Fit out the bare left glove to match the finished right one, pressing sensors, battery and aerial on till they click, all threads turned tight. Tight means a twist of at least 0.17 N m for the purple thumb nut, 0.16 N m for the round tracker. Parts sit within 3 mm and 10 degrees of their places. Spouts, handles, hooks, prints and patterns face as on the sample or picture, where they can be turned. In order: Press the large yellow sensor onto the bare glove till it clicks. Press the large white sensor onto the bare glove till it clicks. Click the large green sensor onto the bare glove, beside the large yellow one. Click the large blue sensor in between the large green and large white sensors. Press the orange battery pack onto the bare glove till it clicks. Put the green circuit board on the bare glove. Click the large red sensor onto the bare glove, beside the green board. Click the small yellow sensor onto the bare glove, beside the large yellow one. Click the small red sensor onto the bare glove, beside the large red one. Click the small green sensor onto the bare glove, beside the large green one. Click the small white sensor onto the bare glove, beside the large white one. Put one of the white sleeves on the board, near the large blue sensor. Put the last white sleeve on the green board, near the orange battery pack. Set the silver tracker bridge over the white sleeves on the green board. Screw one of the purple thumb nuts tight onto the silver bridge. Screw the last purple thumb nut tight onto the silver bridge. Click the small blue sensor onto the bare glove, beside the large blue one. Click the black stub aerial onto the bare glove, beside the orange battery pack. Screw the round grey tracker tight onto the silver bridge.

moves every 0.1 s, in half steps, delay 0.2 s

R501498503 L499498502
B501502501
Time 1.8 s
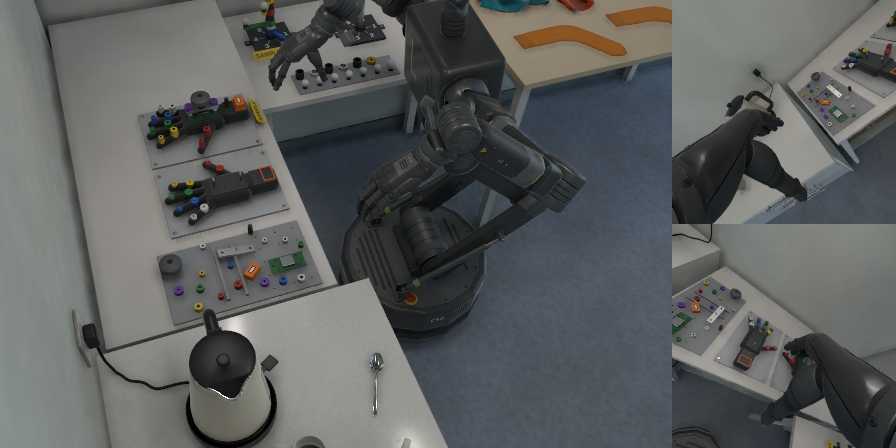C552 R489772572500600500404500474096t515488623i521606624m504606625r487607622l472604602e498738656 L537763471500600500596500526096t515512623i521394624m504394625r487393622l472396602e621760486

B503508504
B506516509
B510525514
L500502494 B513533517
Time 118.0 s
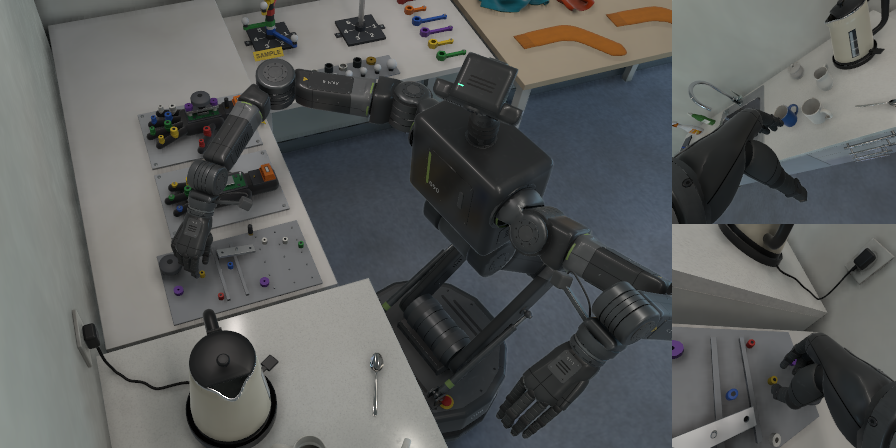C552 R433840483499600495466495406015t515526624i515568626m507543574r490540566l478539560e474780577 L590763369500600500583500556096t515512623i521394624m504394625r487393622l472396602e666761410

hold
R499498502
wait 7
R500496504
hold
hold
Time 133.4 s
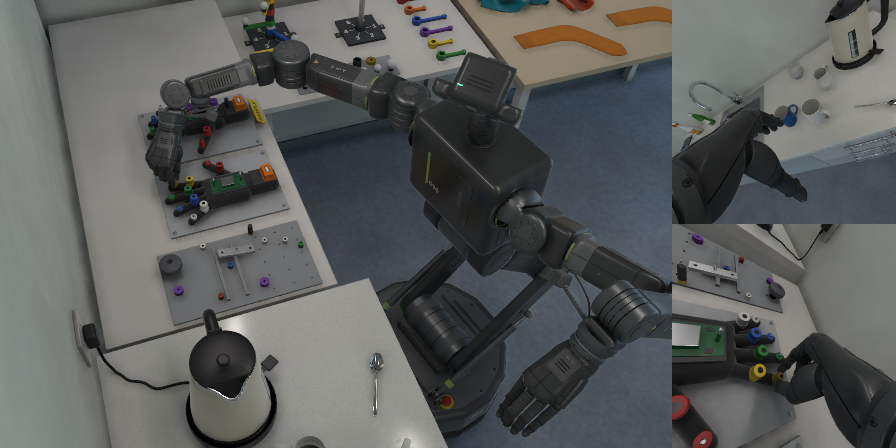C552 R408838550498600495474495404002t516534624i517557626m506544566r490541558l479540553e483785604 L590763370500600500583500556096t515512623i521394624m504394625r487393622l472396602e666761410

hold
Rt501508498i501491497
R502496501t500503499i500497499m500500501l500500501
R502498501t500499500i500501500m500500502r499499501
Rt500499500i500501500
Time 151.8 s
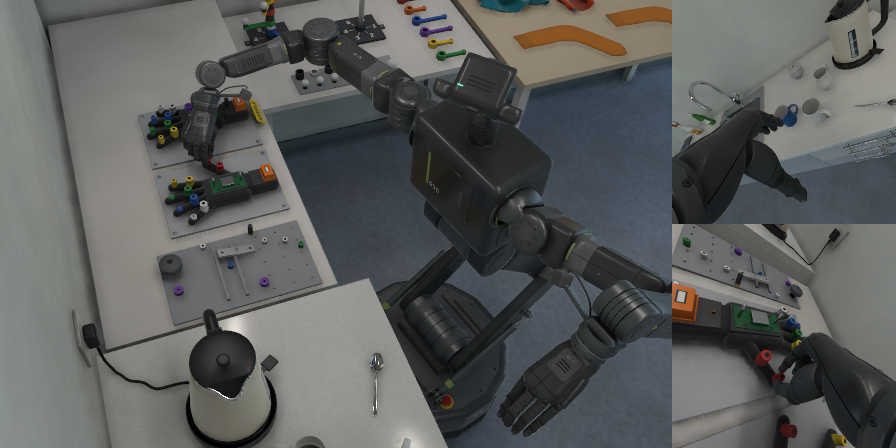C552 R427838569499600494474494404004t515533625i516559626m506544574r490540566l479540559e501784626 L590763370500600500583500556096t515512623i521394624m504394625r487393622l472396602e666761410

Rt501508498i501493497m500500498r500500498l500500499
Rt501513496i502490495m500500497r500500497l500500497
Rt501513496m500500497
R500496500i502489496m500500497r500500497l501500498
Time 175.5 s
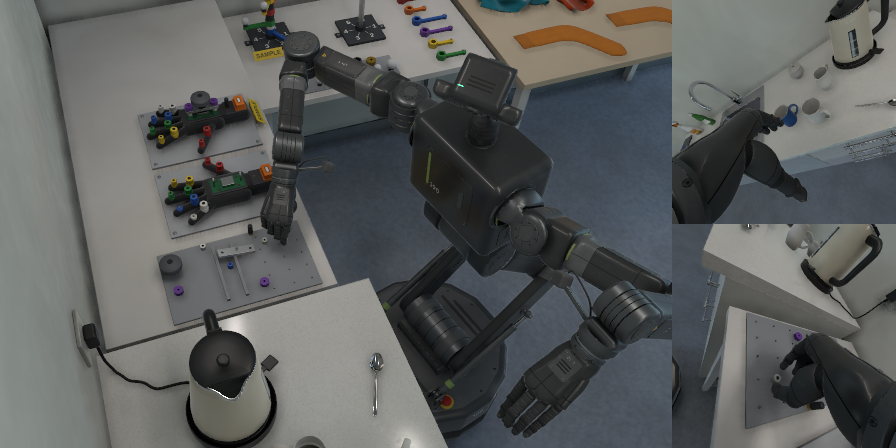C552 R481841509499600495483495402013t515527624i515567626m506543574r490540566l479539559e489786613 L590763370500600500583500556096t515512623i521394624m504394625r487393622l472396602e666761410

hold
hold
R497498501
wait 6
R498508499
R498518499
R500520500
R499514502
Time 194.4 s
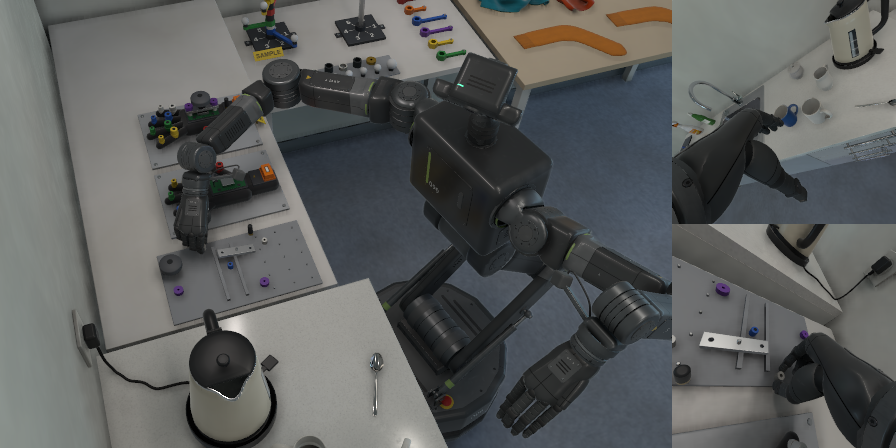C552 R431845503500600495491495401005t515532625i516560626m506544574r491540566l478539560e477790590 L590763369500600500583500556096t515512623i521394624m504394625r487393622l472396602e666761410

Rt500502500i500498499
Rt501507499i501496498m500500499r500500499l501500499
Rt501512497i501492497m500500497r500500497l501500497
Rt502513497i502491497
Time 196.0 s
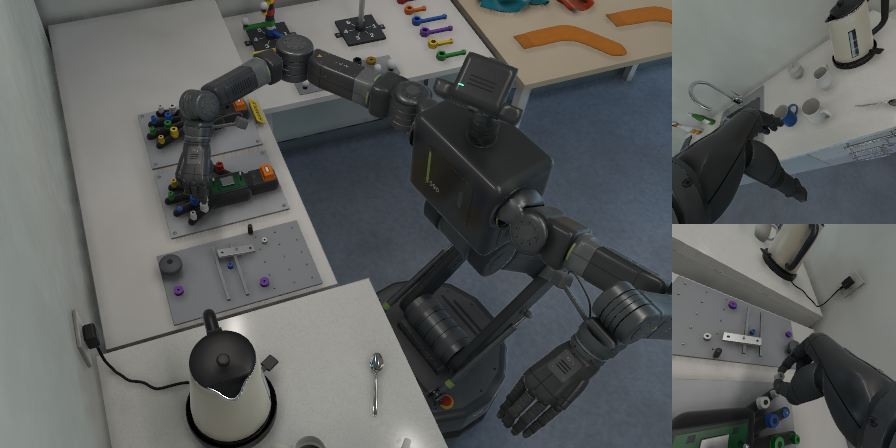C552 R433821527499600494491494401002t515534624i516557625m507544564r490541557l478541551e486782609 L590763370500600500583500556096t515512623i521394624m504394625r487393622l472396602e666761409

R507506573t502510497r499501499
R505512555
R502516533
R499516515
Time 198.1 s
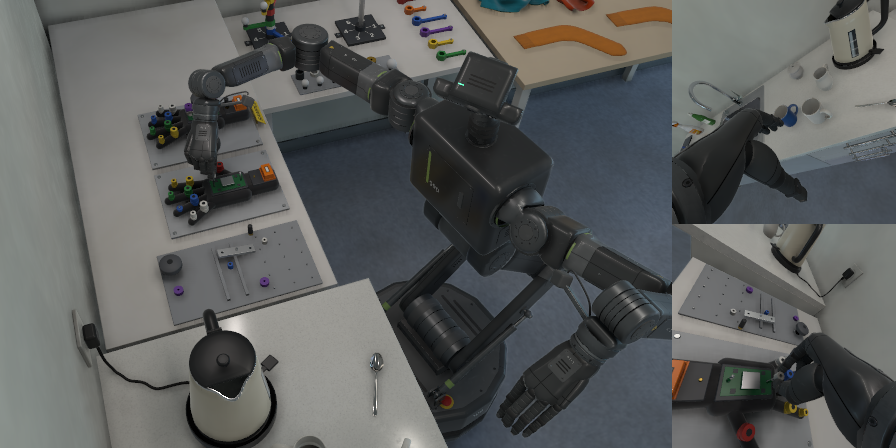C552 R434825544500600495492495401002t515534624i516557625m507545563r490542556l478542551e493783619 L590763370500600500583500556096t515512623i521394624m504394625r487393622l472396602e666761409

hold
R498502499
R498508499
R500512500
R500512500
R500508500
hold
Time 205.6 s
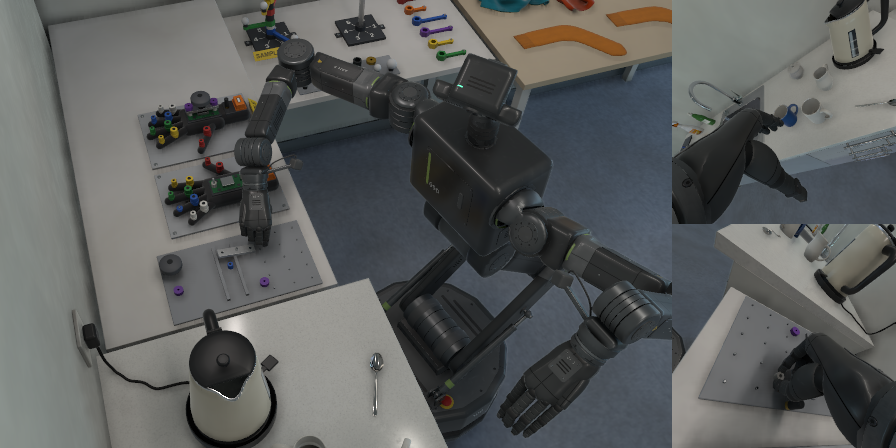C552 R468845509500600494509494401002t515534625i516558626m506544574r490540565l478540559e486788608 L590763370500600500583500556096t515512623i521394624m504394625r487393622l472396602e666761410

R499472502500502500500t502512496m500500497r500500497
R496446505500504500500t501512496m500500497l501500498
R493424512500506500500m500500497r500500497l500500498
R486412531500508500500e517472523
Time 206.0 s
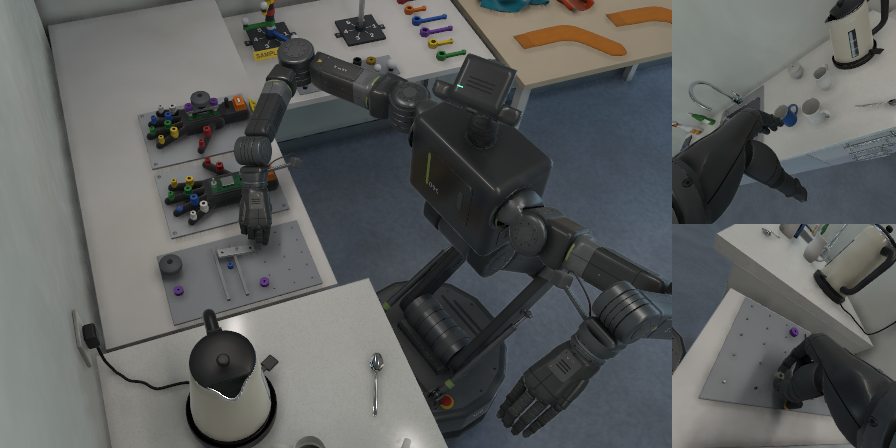C552 R468842509500600495508495400001t515535625i516558626m506544570r490540562l479540556e486787609 L590763369500600500583500556096t515512623i521394624m504394625r487393622l472396602e666761410

R478412552500508500500m500500497r500501497l500500498
R469430576500508500500
R461454592501506498500t502512496m500500497r500501498l500501498
R457476601501506498500
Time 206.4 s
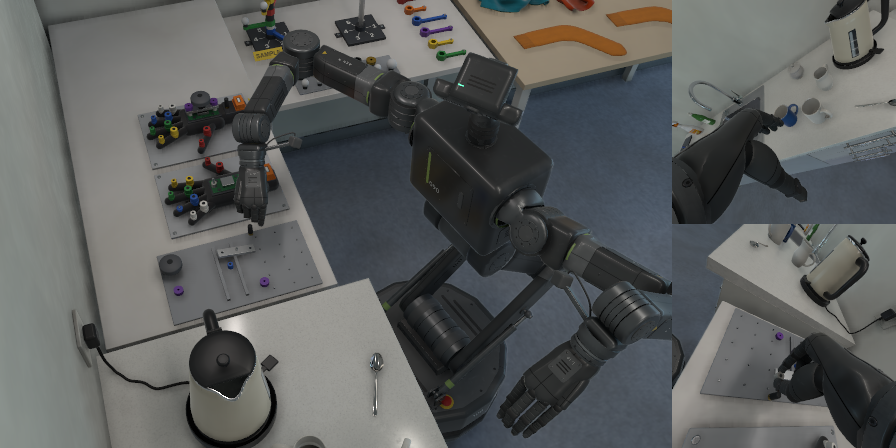C552 R465825516500600494503494400001t515535625i516558626m506544566r490541558l478540553e491782616 L590763369500600500583500556096t515512623i521394624m504394625r487393622l472396602e666761409

R454488604501508498500
R458498600500508500500m500501498r500501499l500501499
R462502590502508501500
R468506573502506501500
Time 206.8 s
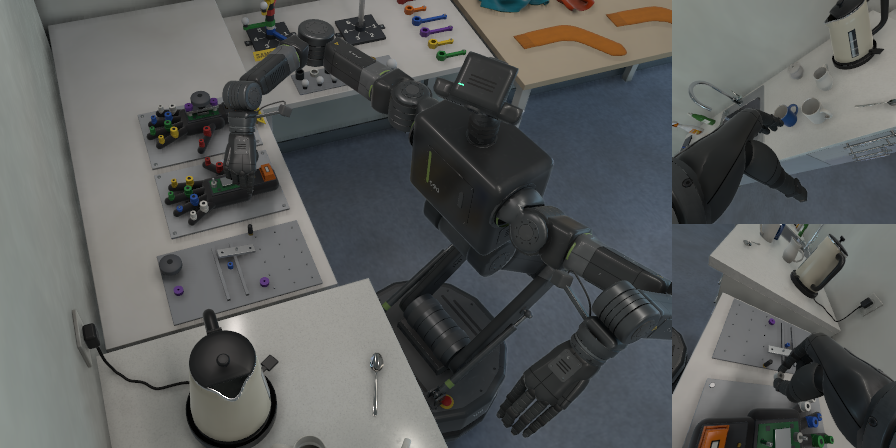C552 R457821536500600494498494400001t515535624i516558626m506544564r490541557l478541552e500782625 L590763370500600500583500556096t515512623i521394624m504394625r487393622l472396602e666761409

R474510557502506501500
R483516534500506500500
R492518516500506500500
hold
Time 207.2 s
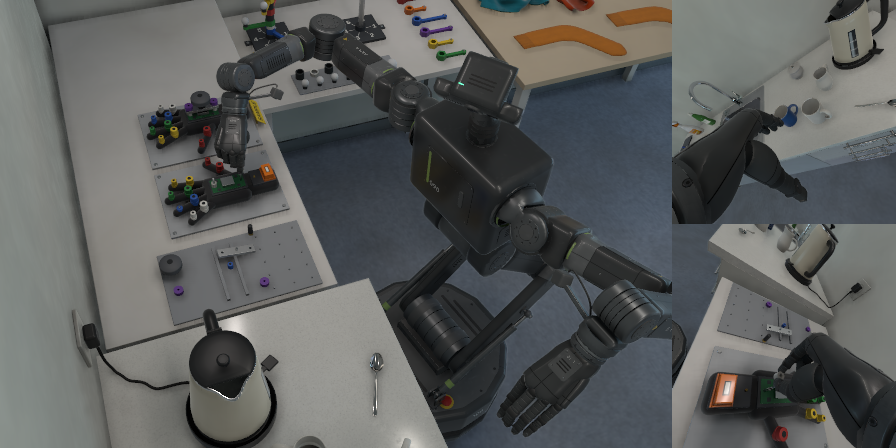C552 R451822549499600495494495400002t515535624i516558626m506545563r490542556l478542551e505782630 L590763370500600500583500556096t515512623i521394624m504394625r487393622l472396602e666761409

hold
R499500497
hold
hold
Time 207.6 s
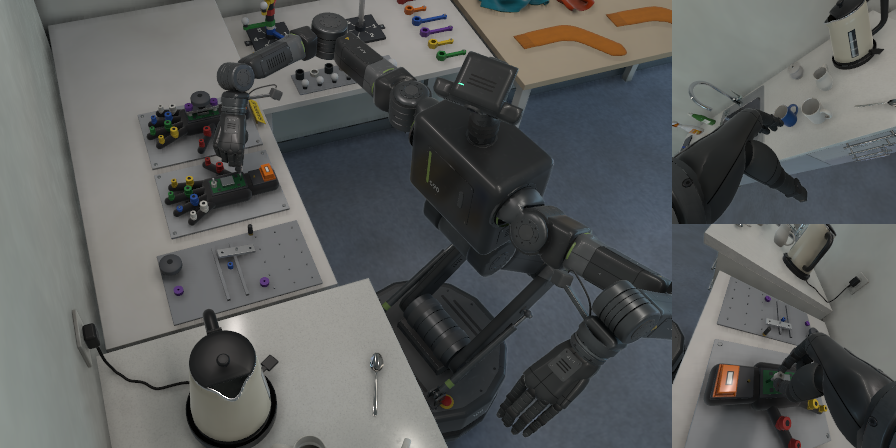C552 R451824551499600495491495401002t515535624i516558626m506545563r490542556l478542551e505783630 L590763370500600500583500556096t515512623i521394624m504394625r487393622l472396602e666761409

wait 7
R500504500
R500510500
R500514500
R500512500
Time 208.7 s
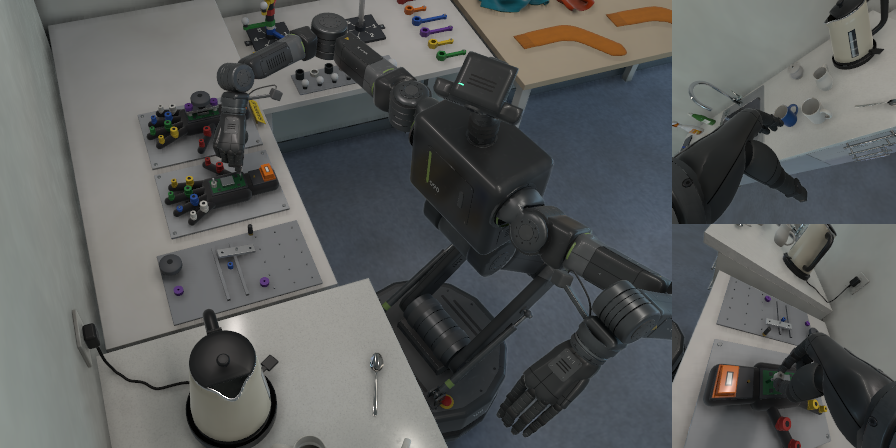C552 R451825551499600495491495401002t515535624i516558626m506545563r490542556l478542551e505783630 L590763370500600500583500556096t515512623i521394624m504394625r487393622l472396602e666761409

R500508500
hold
hold
hold
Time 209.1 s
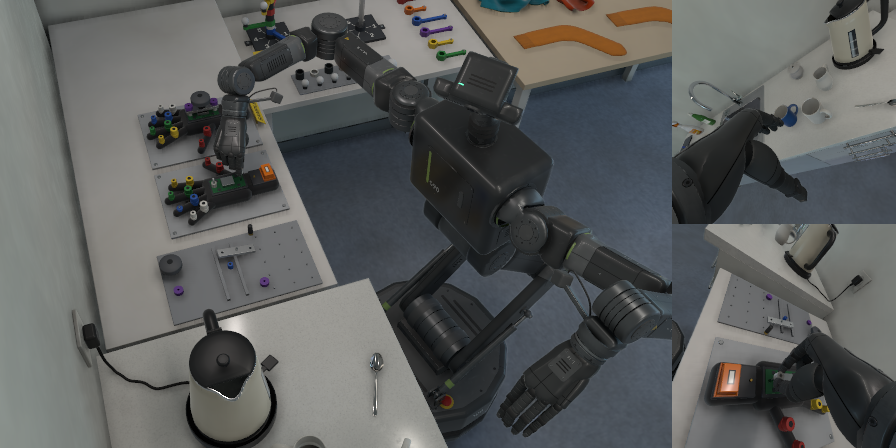C552 R451827551499600495491495401002t515535624i516558626m506545563r490542556l478542551e506783630 L590763370500600500583500556096t515512623i521394624m504394625r487393622l472396602e666761409

R498504499
R498508499
R500512500
R500510500
R500506500
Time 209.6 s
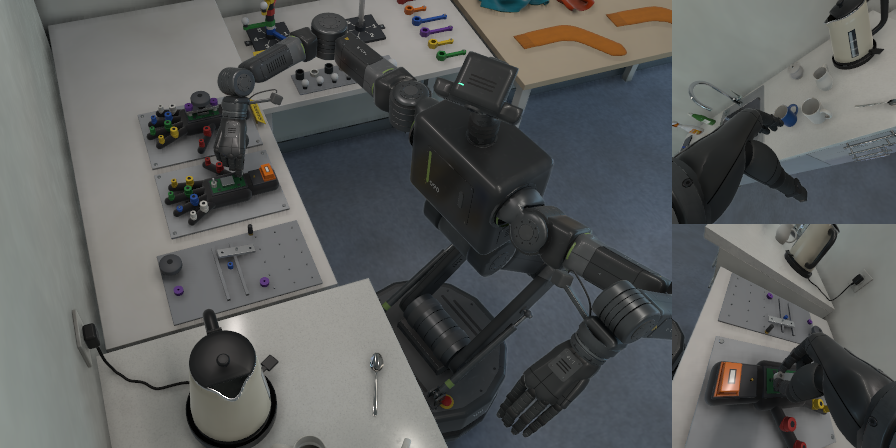C552 R451828551499600495491495401002t515535624i516558626m506545563r490542556l478542551e506783630 L590763370500600500583500556096t515512623i521394624m504394625r487393622l472396602e666761409

R498502499
hold
hold
hold
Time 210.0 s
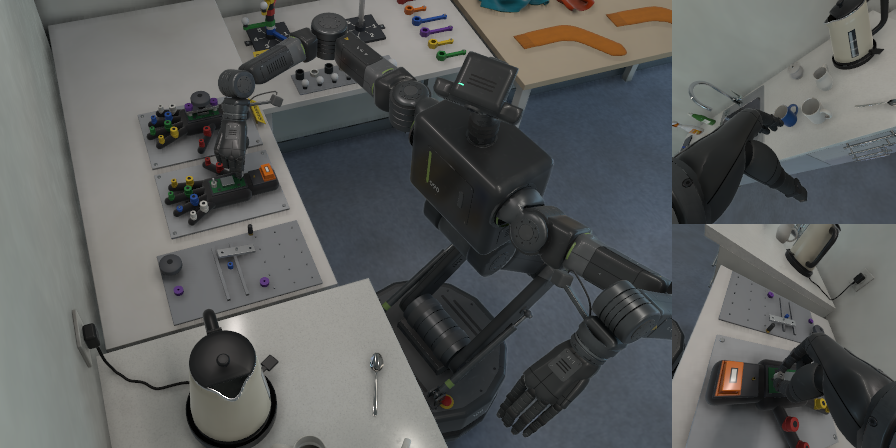C552 R451829551499600495491495401002t515535624i516558626m506545563r490542556l478542551e506783630 L590763370500600500583500556096t515512623i521394624m504394625r487393622l472396602e666761409

R500510500
R500520500
R500522500
R498516499
hold
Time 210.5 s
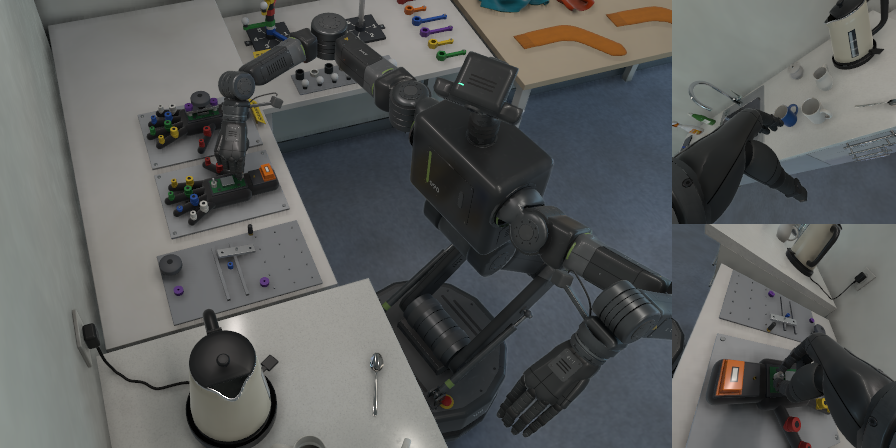C552 R451832551499600495492495401002t515535624i516558626m506545563r490542556l478542551e506783630 L590763370500600500583500556096t515512623i521394624m504394625r487393622l472396602e666761409

hold
R500500500
hold
hold
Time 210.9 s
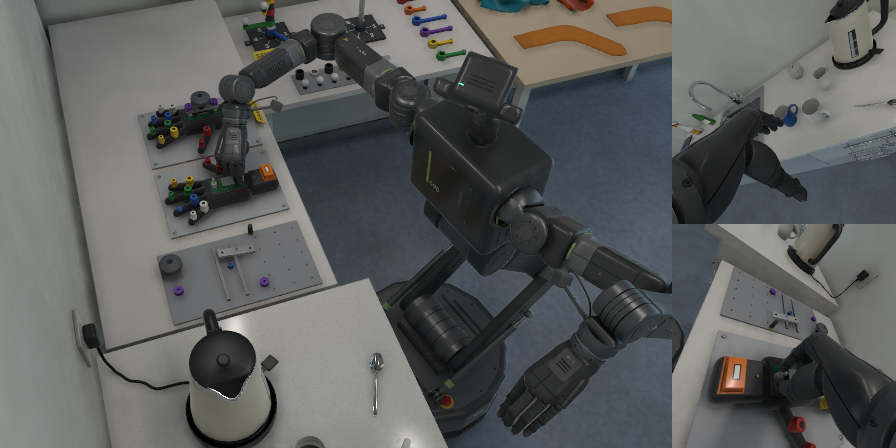C552 R451833551499600495491495401002t515535624i516558626m506545563r490542556l478542551e506783630 L590763370500600500583500556096t515512623i521394624m504394625r487393622l472396602e666761409

hold
Rt501506498i501494498
R498502499t500499500i500499500
Ri500501500
R498498499t500499500i500502500
R499488502t500498500i500502500
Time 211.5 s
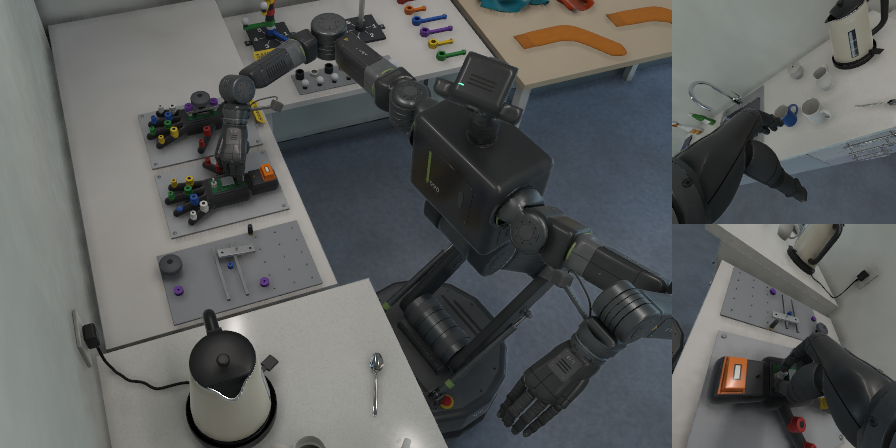C552 R451833551499600495491495401003t515534624i516559626m506545563r490542556l478542551e506783630 L590763370500600500583500556096t515512623i521394624m504394625r487393622l472396602e666761409

R498478499t500497500i499502500
R500480500t500496500i499504500m500499504r500499502l501498502
Rr500498506l500499503
Rm500499508l501498505
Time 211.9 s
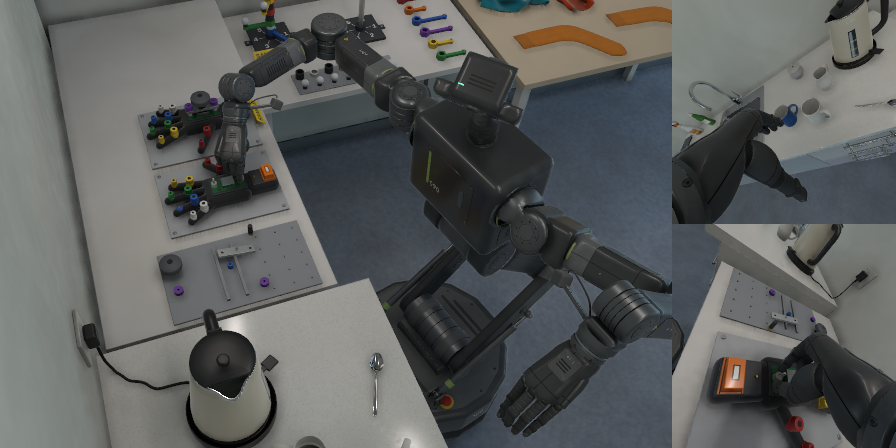C552 R451831551499600495491495401007t515531624i515561626m506545563r490542556l478542551e506783630 L590763370500600500583500556096t515512623i521394624m504394625r487393622l472396602e666761409

R498500499m500500505l500499504
Rm500501504r500500502
Rt500499500i500502500m500501502
Rt500490502i500512502m499500513
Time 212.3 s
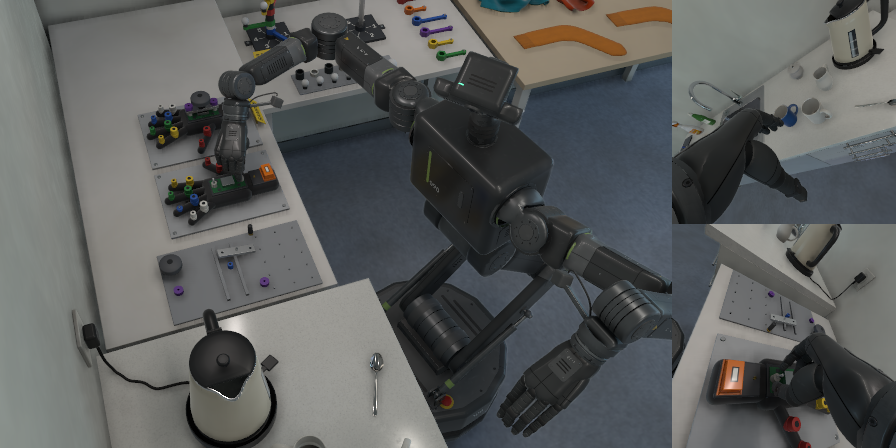C552 R451830551499600495491495401010t515529624i515565626m507544570r490540562l478540556e506783630 L590763370500600500583500556096t515512623i521394624m504394625r487393622l472396602e666761409

Rt500476502i502525502m498511535r500500501
Rt500466499i505532499m497539548r500500502l501500501
Rt501470497i505527496m500559537l501499502
Ri507515497m502543516r500500502l501499503
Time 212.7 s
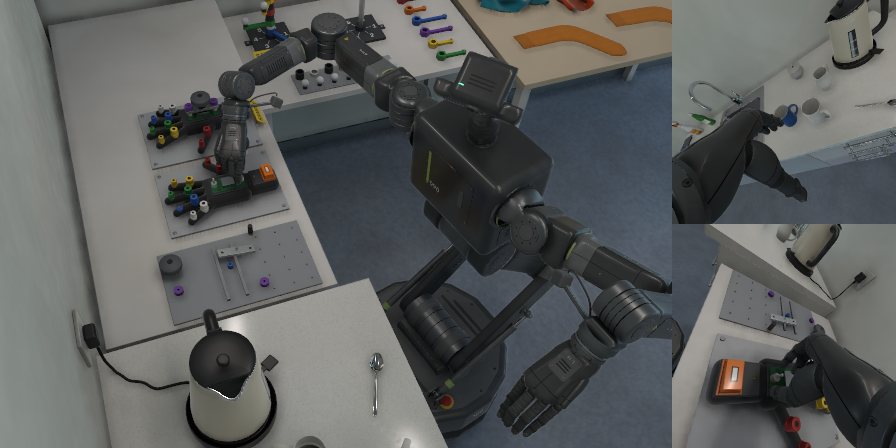C552 R451830551499600495491495401040t515512627i516585628m505549599r490540564l478540557e506783630 L590763370500600500583500556096t515512623i521394624m504394625r487393622l472396602e666761409

Rm502526502l500500502
Rl500500501
hold
Ri500501500m500501500
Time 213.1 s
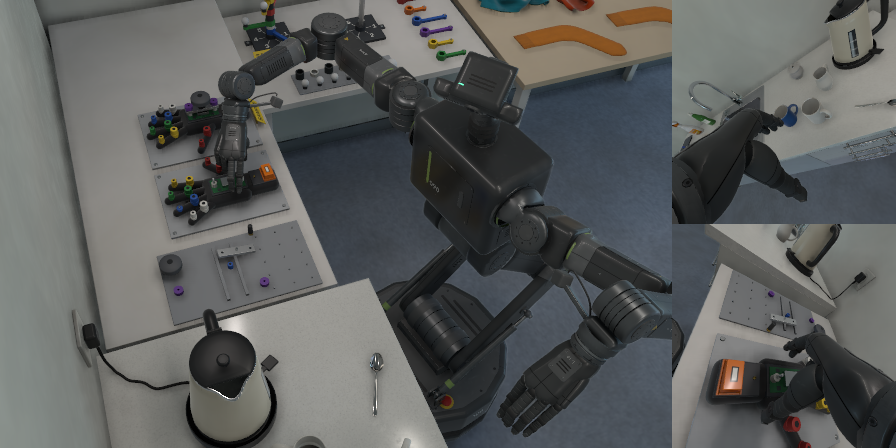C552 R451830551499600495491495401096t515489623i524605624m506604626r490540566l479539560e506783630 L590763370500600500583500556096t515512623i521394624m504394625r487393622l472396602e666761409

hold
hold
R500488500500498500500t499506502i500498501m500498500
R500476496500496500500t499511501i500493501m500493500
R501466475499492502500t500515501i500488501m500488500
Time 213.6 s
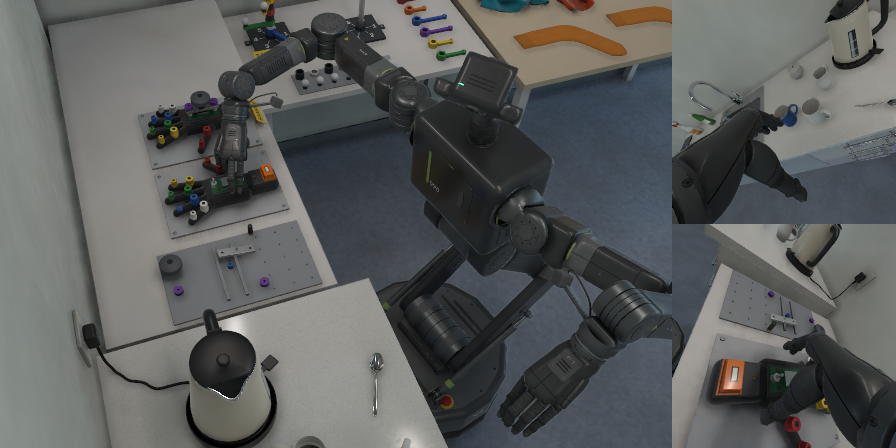C552 R451830551499600495492495400096t515490624i524605624m506606626r490540566l479539560e506783630 L590763370500600500583500556096t515512623i521394624m504394625r487393622l472396602e666761409

R503466452500488504500t500511500i500488500m500489500
R506474427500484506500t500510500i500489500m500488500
R508484411500484506500t500511500i500489500m500488500
R510492401498482506500t500513500i500489500m500488500e446496450
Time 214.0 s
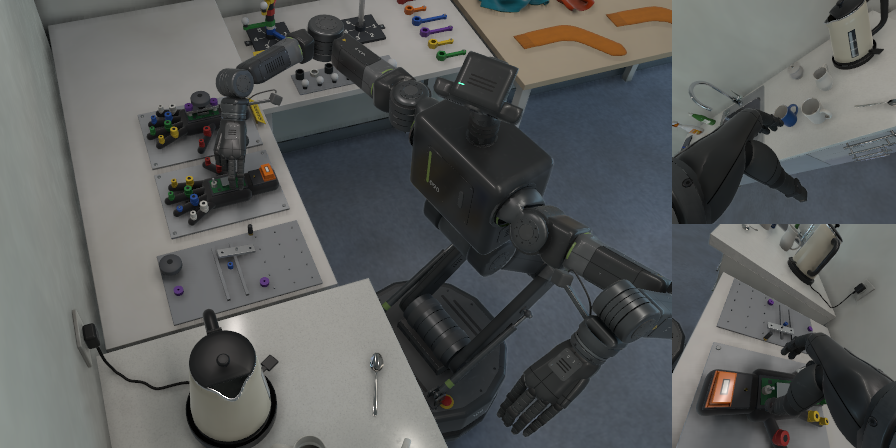C552 R451824543497600495499494400070t515506625i524590626m506592626r490540566l479539560e501783626 L590763370500600500583500556096t515512623i521394624m504394625r487393622l472396602e666761409

R510498399498484506500t500511500i500489500m500488500e450492447
R510504399499484508500t500509500i500488500m500488500
R510512399499484508500t500500499i500499500m500498500
R509522407498484506500t500506499i500496499m500496499r500500498l500500498
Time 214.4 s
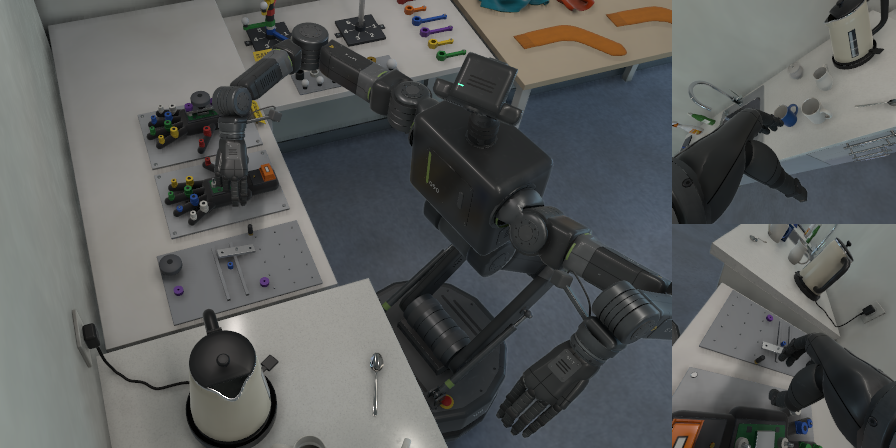C552 R453823523493600493511494401040t515520625i524575626m506575626r490540566l479539560e490782615 L590763370500600500583500556096t515512623i521394624m504394625r487393622l472396602e666761410

R509532414498484506500t500503500i500496500m500496500r499500500l501500500
R508544428498484506500r500500501
R505552446500482506500t500502500i500498500m500498500r500500501
R504552467498484506500t500501500e485514471
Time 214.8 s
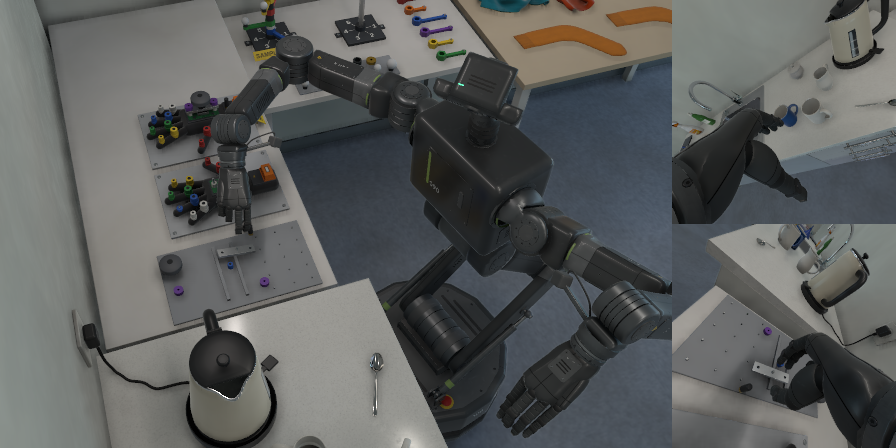C552 R455829505490599492522494403032t515523624i524570626m506571626r490540566l479539559e482784603 L590763369500600500583500556096t515512623i521394624m504394625r487393622l472396602e666761410

R502548484498484506500
R500536494498488506500t500499500
R500524500498490506500
R501512503499494504500
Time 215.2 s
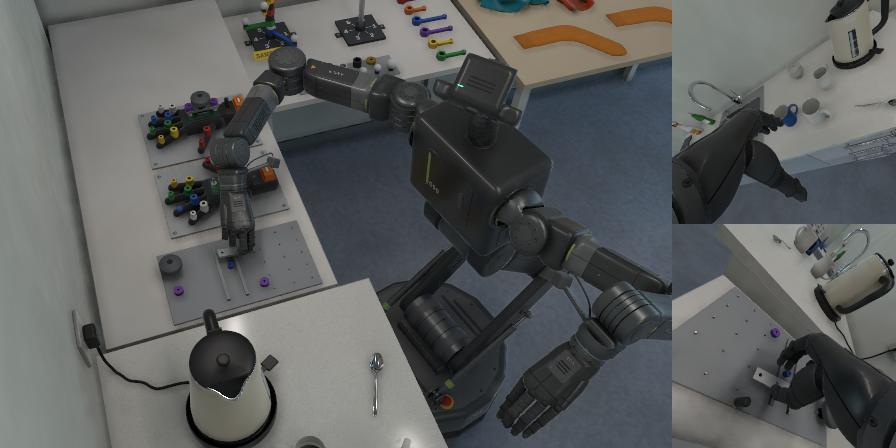C552 R456839500488599490533495406031t515524624i524570625m506570625r490540566l479539560e480787598 L590763369500600500583500556096t515512623i521394624m504394625r487393622l472396602e666761410

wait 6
R499498502
hold
hold
hold
hold
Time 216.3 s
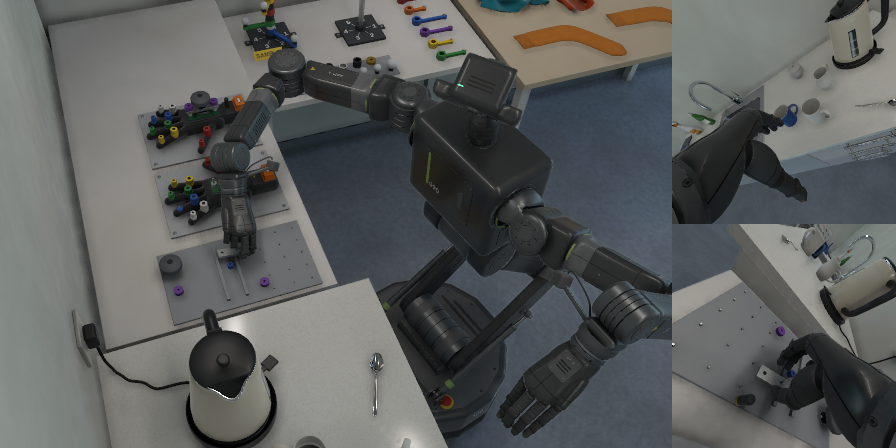C552 R456841501486598489535495407032t515523624i524570625m506570625r490540566l479539560e480788598 L590763369500600500583500556096t515512623i521394624m504394625r487393622l472396602e666761410

hold
R501510503
R501522503
R501526503
R499518502
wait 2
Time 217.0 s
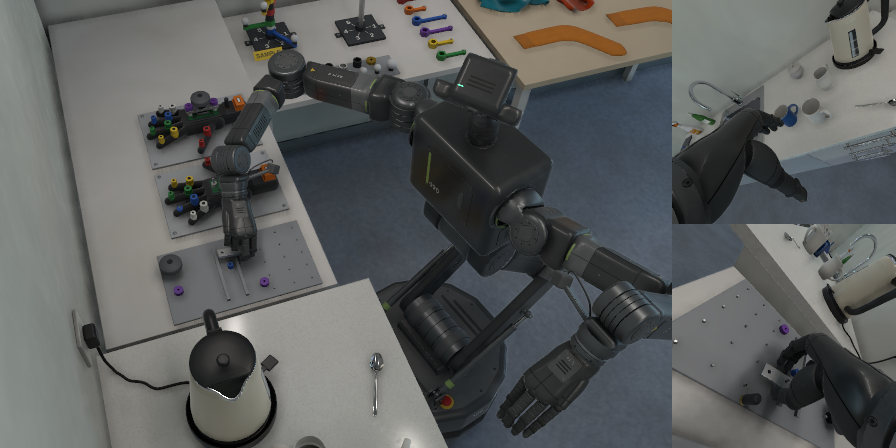C552 R456844501486598489535495407032t515523624i524570625m506570625r490540566l479539560e480790598 L590763369500600500583500556096t515512623i521394624m504394625r487393622l472396602e666761410

R500502500t500503500i500498500m500497500
Rt500505500i500495500m500495500
hold
Rt500505500i500495500m500495500
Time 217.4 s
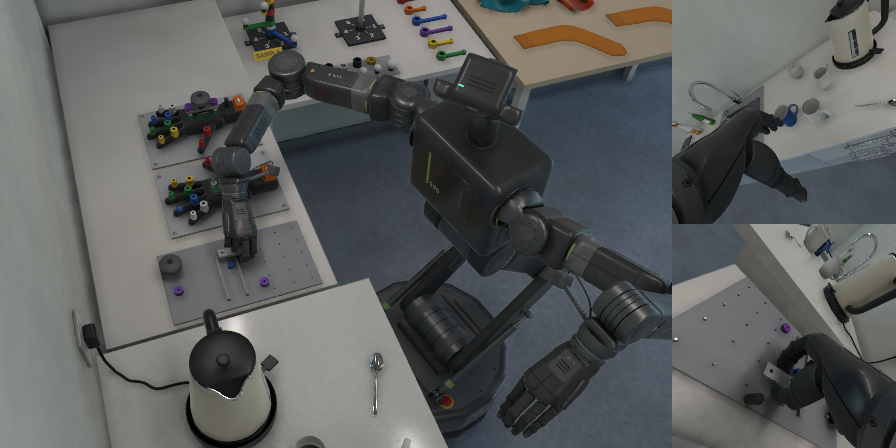C552 R456845501486598489535495407028t515525624i524568625m506567625r490540566l479539560e480790598 L590763369500600500583500556096t515512623i521394624m504394625r487393622l472396602e666761410

Rt500505500i500495500m500495500
Rt501505500i500495500m500495500
Rt501501500i500499500m501500500
Rt501509497i499497498m500497498r500500499l500500499
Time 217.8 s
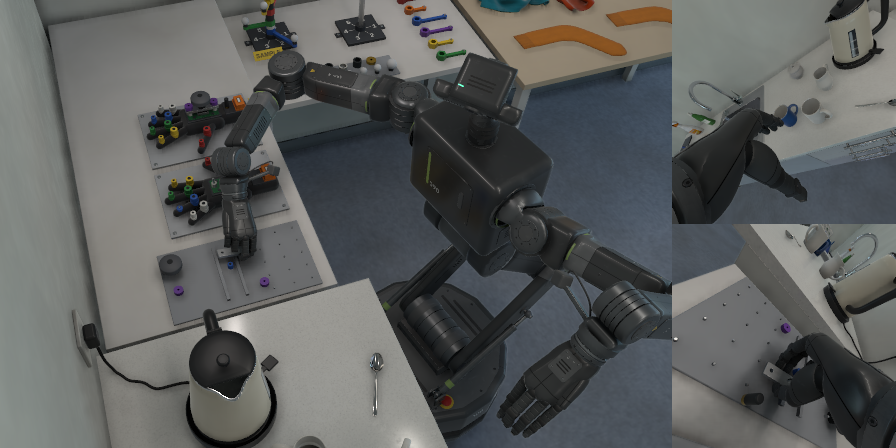C552 R456845501486598489535495407020t514528625i524562626m506562626r490540566l479539560e480790598 L590763370500600500583500556096t515512623i521394624m504394625r487393622l472396602e666761410

Rt502517495i499493498m500493497r500500497l500500497
R499502502t503522493i498490497m499490496
R499498502501500498500r500500497l501500497
R499488502t503521493i498490497m499490496r500500497
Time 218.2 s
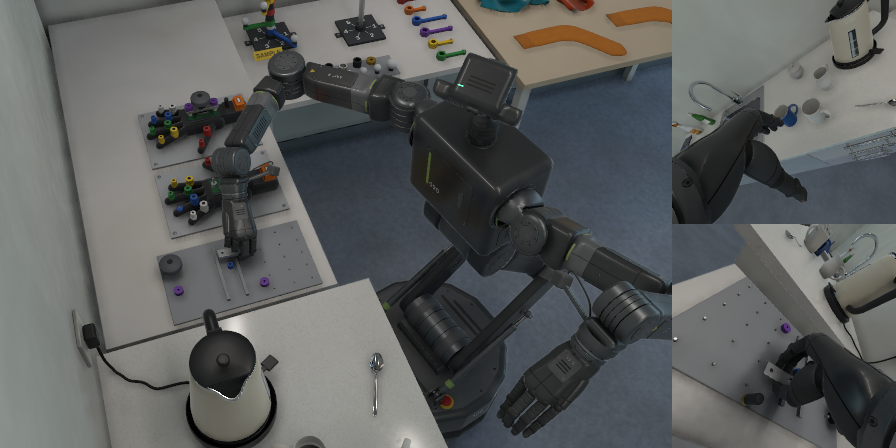C552 R456845501486598489535495407017t514530624i523562625m506562625r490540563l479539557e480790598 L590763369500600500583500556096t515512623i521394624m504394625r487393622l472396602e666761410

R499472502501500498500m500490496r500500497l501500498
R497442507501500498500i499489496r500500497l500500498
R495420518502500494500
R491410541502500494500t502521493r500501497l500500498e510466523
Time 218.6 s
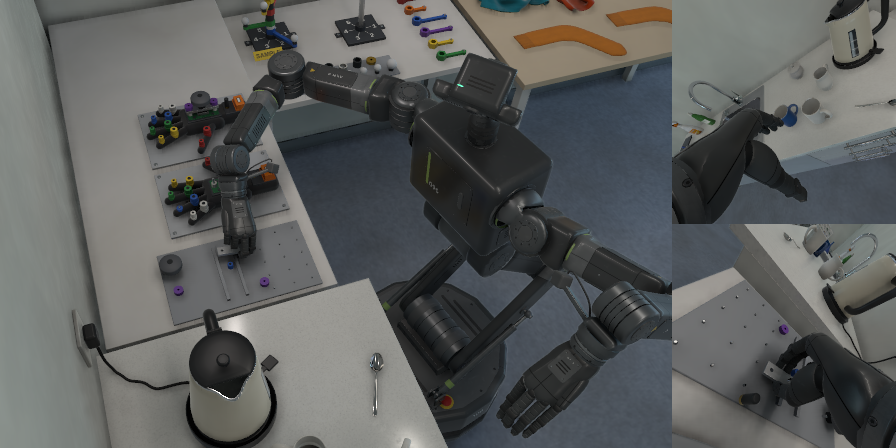C552 R456840501488599490535495407017t515530624i523562625m506562625r490540560l479539555e480788598 L590763369500600500583500556096t515512623i521394624m504394625r487393622l472396602e666761410

R485416567503500493500
R480434593502500494500
R479460606503500493500i498490497r499501499l500501499
R476480613503500493500
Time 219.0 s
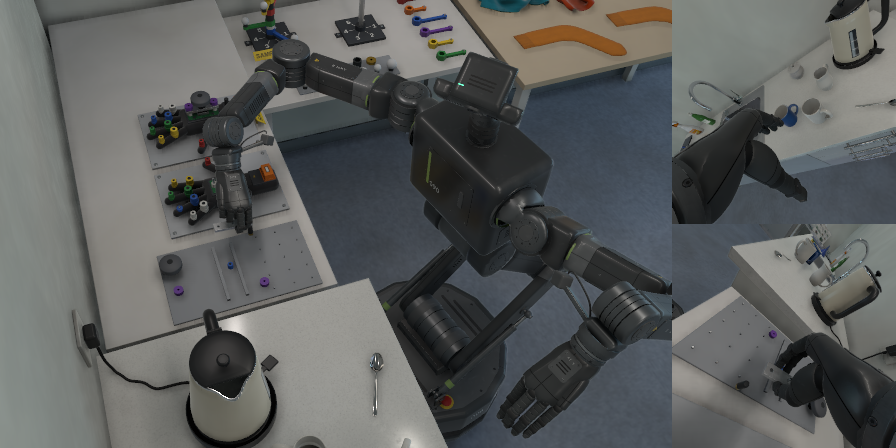C552 R453824513491599492535495407017t515530624i524561625m506562625r491541558l479539553e483783605 L590763369500600500583500556096t515512623i521394624m504394625r487393622l472396602e666761409

R476492613503500493500
R478500609505500493500r500501499l500501499
R480502599505500493500t502519494i499491497m499491496
R481504583505500493500t502521493i499490497m499490496r500501499l500501499
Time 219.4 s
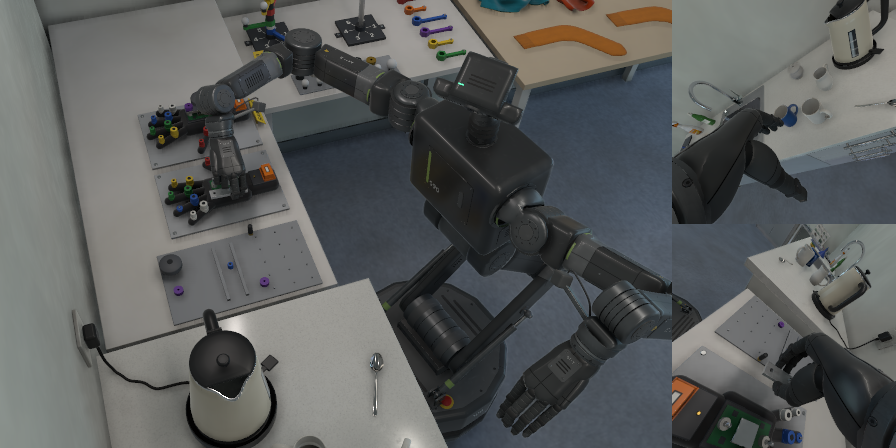C552 R449822535496600493535495406017t515530624i523562625m506562625r490541557l478540552e491783615 L590763370500600500583500556096t515512623i521394624m504394625r487393622l472396602e666761409

R486510565502502494500t502519494m500491496r500501499
R492514538502500494500t502517495i499492497m500492497l500501500
R495516518t502515496i499493498m500493497
R499512504503500497500
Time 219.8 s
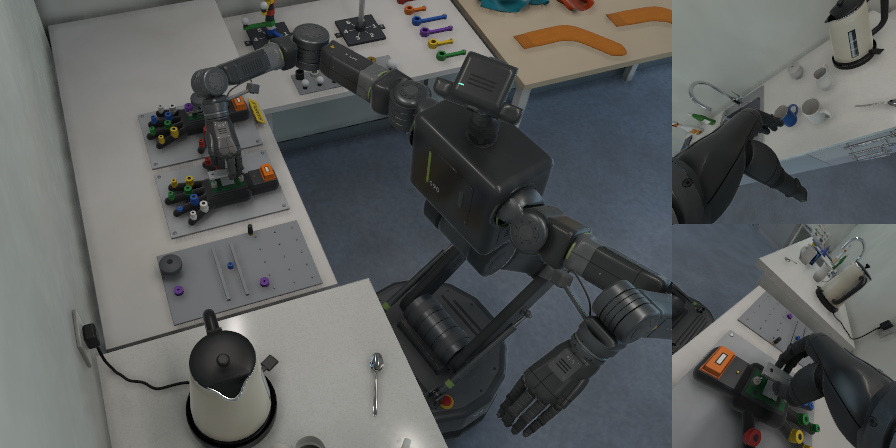C552 R447824548500600495534495406017t515530624i524562625m507562625r490543556l478542551e494783620 L590763370500600500583500556096t515512623i521394624m504394625r487393622l472396602e666761409

hold
hold
hold
hold
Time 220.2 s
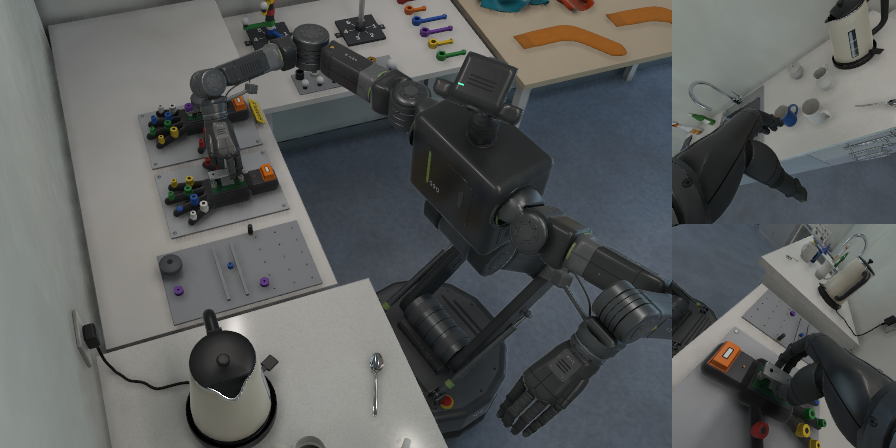C552 R447825549501600496534496406017t515530624i524562625m507562625r490543556l478542551e494784619 L590763370500600500583500556096t515512623i521394624m504394625r487393622l472396602e666761409

hold
R499498497
hold
R499498497
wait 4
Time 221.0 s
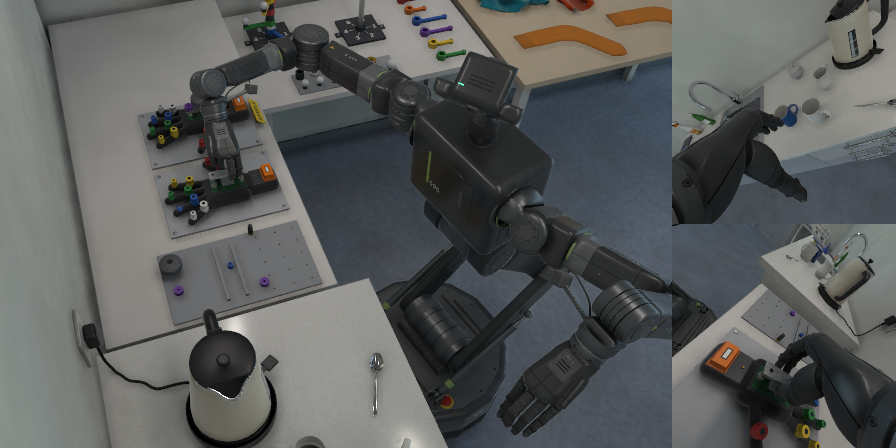C552 R446825549501600496534496406017t515530624i524562625m507562625r490543556l478542551e494784619 L590763370500600500583500556096t515512623i521394624m504394625r487393622l472396602e666761409

hold
R499504502497500501500
R499508502497500503500
R499512502
R500510500
R500508500
hold
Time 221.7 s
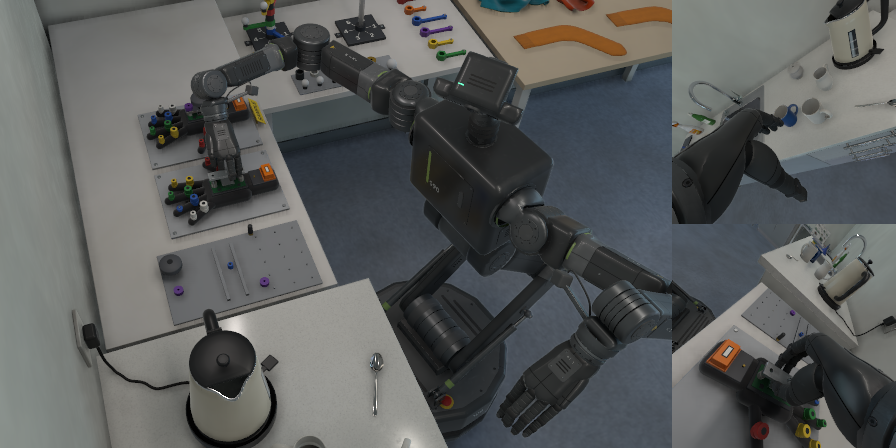C552 R446827549500600495534495406017t515530624i524562625m507562625r490543556l478542551e494784620 L590763370500600500583500556096t515512623i521394624m504394625r487393622l472396602e666761409

hold
hold
R500502500
R500508500
R500516500
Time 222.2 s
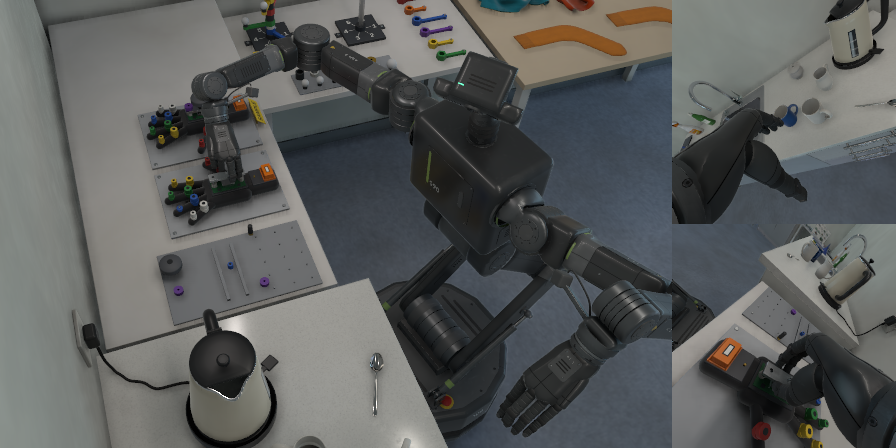C552 R446828549500600495534495406017t515530624i524562625m507562625r490543556l478542551e494784620 L590763370500600500583500556096t515512623i521394624m504394625r487393622l472396602e666761409

R500518500
R500514500
hold
hold
